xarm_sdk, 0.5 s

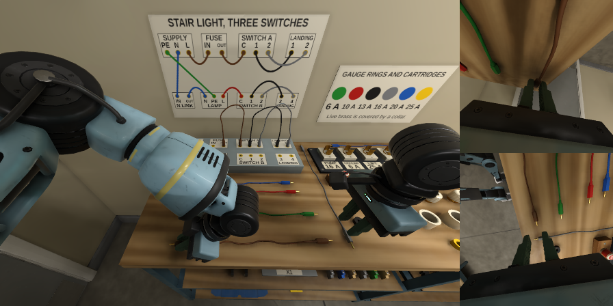R 352 -270 110, -1 2 -100, 100 4 -1, 23. L 338 120 33, -2 68 -74, -100 -3 1, 12. Base. Head 0 42. Camera 194 0 466, 74 0 -67, 0 -100 0
right.set_servo_cartesian([351.7, -270.2, 110.1, -179.7, -1.3, 92.4])
right.set_gripper_position(181)
left.set_servo_cartesian([338.4, 120.3, 33.2, 179.6, 42.6, -88.5])
left.set_gripper_position(96)
base.move(0.0, 0.0, 0.0)
head.move(0.1, 41.9)

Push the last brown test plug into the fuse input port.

right.set_servo_cartesian([350.3, -243.7, 101.2, -179.7, 16.6, 92.5])
left.set_servo_cartesian([339.2, 113.1, 49.0, 179.7, 23.1, -88.3])
left.set_gripper_position(4)
base.move(0.0, 0.1, 0.0)
head.move(0.0, 41.9)
